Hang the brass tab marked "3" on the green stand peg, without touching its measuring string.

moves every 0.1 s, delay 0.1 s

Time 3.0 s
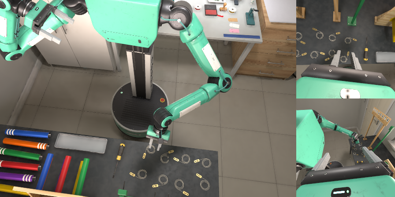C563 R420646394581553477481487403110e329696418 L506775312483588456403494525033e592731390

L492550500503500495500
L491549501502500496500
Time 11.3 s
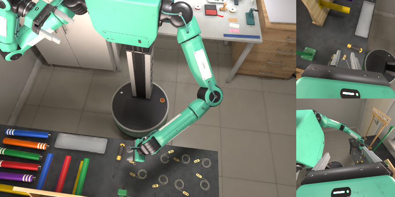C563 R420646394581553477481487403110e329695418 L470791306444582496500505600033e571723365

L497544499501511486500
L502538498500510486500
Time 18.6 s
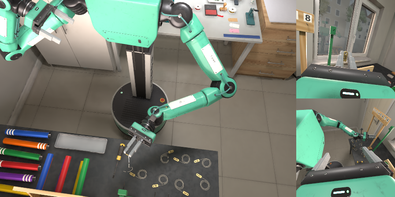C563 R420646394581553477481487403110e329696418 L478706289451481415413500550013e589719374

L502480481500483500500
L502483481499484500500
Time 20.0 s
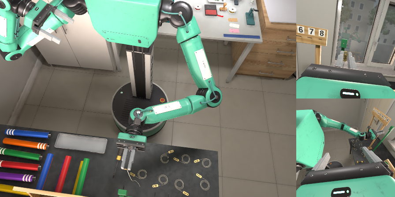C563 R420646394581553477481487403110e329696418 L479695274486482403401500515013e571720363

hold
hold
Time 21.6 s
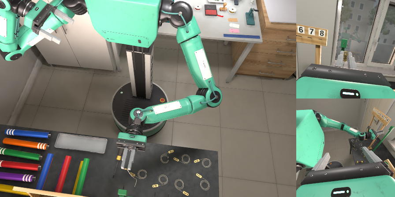C563 R420646394582553477481487403110e329696418 L479695274486482403401500515013e571720363

hold
hold
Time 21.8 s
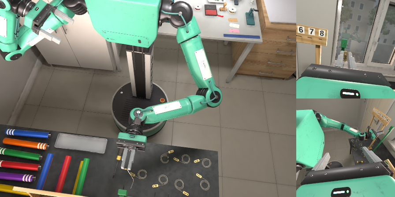C563 R420646394582553477481487403110e329696418 L479695274486482403401500515013e571720363

hold
hold
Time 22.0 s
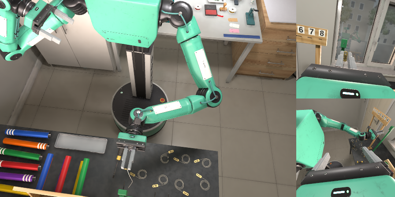C563 R420646394582553477481487403110e329696418 L479695274486482403401500515013e571720363

hold
hold
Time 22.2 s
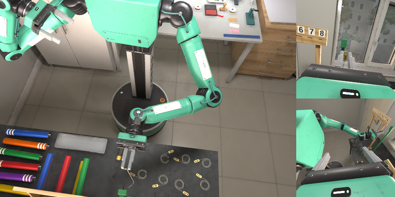C563 R420646394581553477481487403110e329696418 L479695274486482403401500515013e571720363

hold
hold
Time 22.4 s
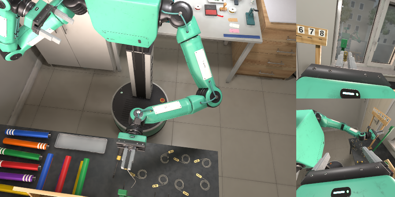C563 R420646394581553477481487403110e329696418 L479695274486482403401500515013e571720363

hold
hold
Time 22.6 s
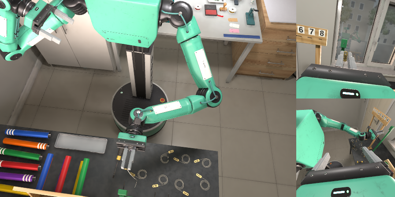C563 R420646394581553477481487403110e329696418 L479695274486482403401500515013e571720363

hold
hold
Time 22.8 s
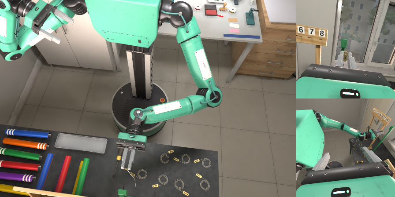C563 R420646394581553477481487403110e329696418 L479695274486482403401500515013e571720363

hold
hold
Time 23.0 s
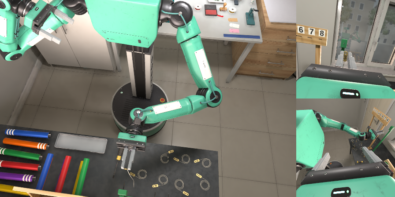C563 R420646394581553477481487403110e329696418 L479695274486482403401500515013e571720363

hold
hold
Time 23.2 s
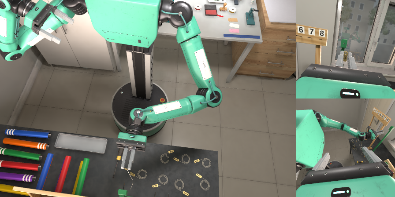C563 R420646394581553477481487403110e329696418 L479695274486482403401500515013e571720363

hold
hold
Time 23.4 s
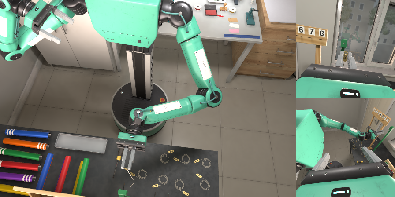C563 R420646394582553477481487403110e329696418 L479695274486482403401500515013e571720363

hold
hold
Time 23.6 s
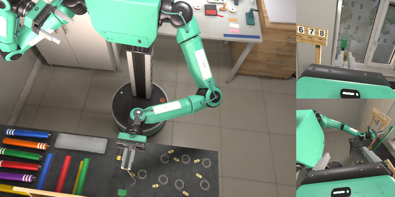C563 R420646394582553477481487403110e329696418 L479695274486482403401500515013e571720363

hold
hold
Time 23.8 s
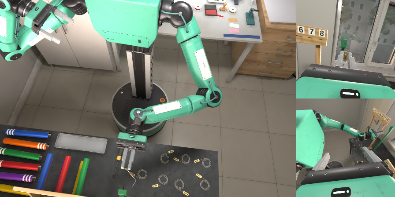C563 R420646394582553477481487403110e329696418 L479695274486482403401500515013e571720363

hold
hold
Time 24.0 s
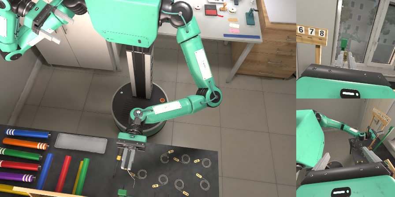C563 R420646394581553477481487403110e329696418 L479695274486482403401500515013e571720363

hold
hold
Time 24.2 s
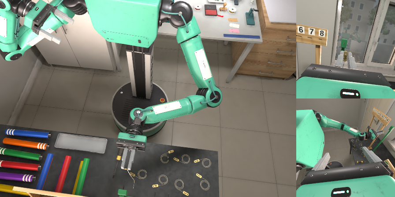C563 R420646394582553477481487403110e329696418 L479695274486482403401500515013e571720363

hold
hold
